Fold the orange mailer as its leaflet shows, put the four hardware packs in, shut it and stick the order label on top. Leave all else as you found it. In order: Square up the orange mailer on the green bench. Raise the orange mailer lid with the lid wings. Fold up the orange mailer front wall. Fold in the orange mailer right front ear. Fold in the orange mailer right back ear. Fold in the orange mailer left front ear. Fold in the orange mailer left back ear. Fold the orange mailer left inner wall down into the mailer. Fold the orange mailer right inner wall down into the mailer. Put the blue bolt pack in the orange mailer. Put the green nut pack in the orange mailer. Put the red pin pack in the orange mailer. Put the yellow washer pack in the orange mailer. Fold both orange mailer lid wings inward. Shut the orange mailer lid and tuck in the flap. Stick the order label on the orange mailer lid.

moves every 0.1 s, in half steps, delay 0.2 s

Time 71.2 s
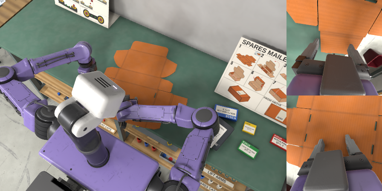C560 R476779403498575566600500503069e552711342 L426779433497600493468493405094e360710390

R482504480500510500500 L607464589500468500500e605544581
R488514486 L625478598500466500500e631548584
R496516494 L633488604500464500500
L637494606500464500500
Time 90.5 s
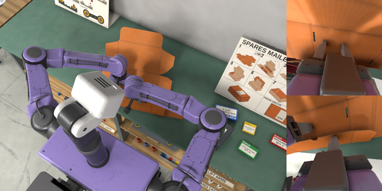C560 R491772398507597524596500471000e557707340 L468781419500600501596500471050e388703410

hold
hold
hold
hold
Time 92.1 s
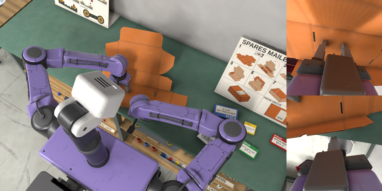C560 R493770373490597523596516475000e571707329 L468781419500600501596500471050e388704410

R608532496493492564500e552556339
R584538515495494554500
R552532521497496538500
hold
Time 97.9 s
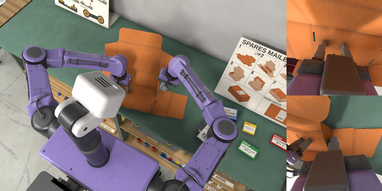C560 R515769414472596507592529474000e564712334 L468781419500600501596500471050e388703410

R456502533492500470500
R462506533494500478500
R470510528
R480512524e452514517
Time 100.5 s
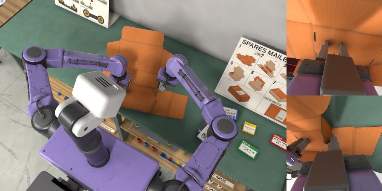C560 R517768413471595508592530475000e565711333 L468781419500600500596500471022e388703410

hold
hold
R500502504
hold
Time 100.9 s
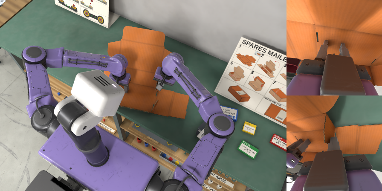C560 R514769415476597506593525474000e563710335 L468781419500600500596500471040e388703410

hold
hold
hold
R502498496 L500500500
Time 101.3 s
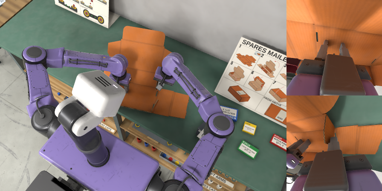C560 R514769415477597507593524474000e563710335 L468781419500600500596500471040e388703410

R510484472498500496500 L500490500
R511470446496498490500 L500478500
R479462440496498482500 L500464500
R433472453494498478535e476454518 L496458498
R400510489494498474500e427478553 L470456494500500498500
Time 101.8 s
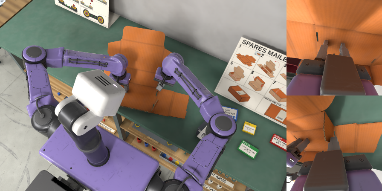C560 R515767412478597506594523474000e565708334 L468780419500600500596500471040e388703410

R392556522492498474540e391508572 L436460493498500492483
R415590537494498476515e387534566 L398468487494498480500
R440602533496498480500e401544549 L370476482489498464460
R468582520498500486500e432540529 L348482476485496452500
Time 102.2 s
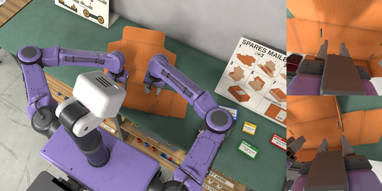C560 R506765407489599503596512475046e558704339 L466774419500600500596500471040e383701407

R486556508 L336486466485496444500
R496538502 L341498440483496440500
R500528500 L363512410483496440500
R500520500 L404526383485496448500
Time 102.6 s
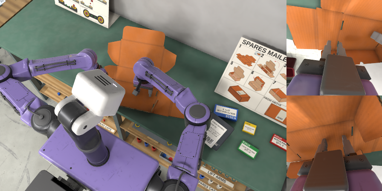C560 R496780412500600500597500475050e545710345 L443770416523597494593476473007e355706384

L448536379489498458500
L505538414492498474500
L545534457
L552524491e501508536
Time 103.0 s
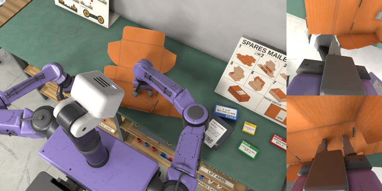C560 R496781412500600501597500475050e544710345 L425773400550586488583448478000e342713345

Le500508532
hold
hold
hold
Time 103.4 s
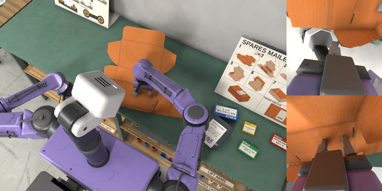C560 R496781412500600500597500475050e544710345 L431777395555582486579443479000e342715345

hold
hold
L500502504
L502502506
L502502508
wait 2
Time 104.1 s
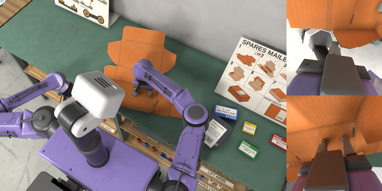C560 R496781412500600500597500475050e544710346 L431777395555582486580443479000e342715345

hold
L500502502
hold
L504498518
L515490548502500504500
L525482570502500508500
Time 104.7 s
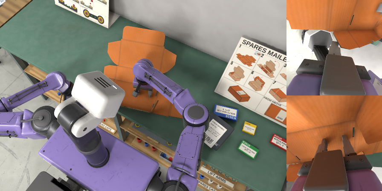C560 R496781412500600500597500475050e544710346 L431777395555582486580443479000e342715346

L535478572504500512500
L545478561504500518500
L555478549506500526500
L563480537509500536500
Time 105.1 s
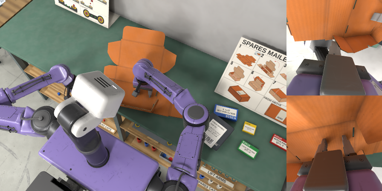C560 R496781412500600500597500475050e544710346 L434775403552584487581446479000e343714356

L568484525513500544500
L568488511515500550500
L566490499515500550500
L560492489513500546500
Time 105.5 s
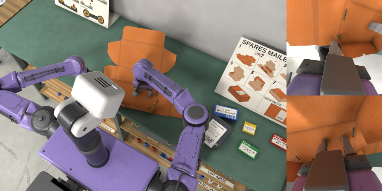C560 R496781412500600500597500475050e544710345 L442772409537592490589461476000e349709375

L556494481513498542500
L550498475510498534500
L544500471508500526500
L534504472504500516500
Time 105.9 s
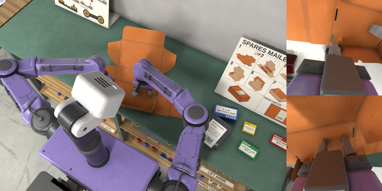C560 R496781412500600500597500475050e544710346 L453770407509600498596491474000e364703395

L524506476
L508504490
L492500512498500496500
L472498532496500486500
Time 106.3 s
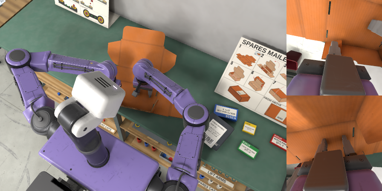C560 R496781412500600500597500475050e544710346 L458770403500600501597501474000e376699403

L455500543492500474500
L441504541487500460500
L428510531485500448500
L424512535487500448500
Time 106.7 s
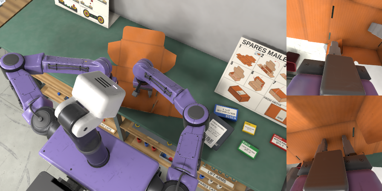C560 R496781412500600500597500475050e544710346 L454770407508600498596492474000e370701400

L427514549
L435510583494500482500
L446504621490500496500
L462504651486500502500
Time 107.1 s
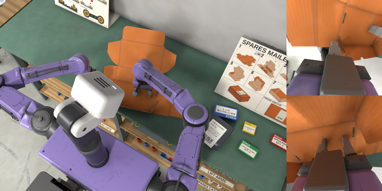C560 R496781412500600501597500475050e544710345 L443772412532594492591467476000e352708380

L480514668486500504500
L502524664488500500500
L522532650488498492500
L540532611488498478500
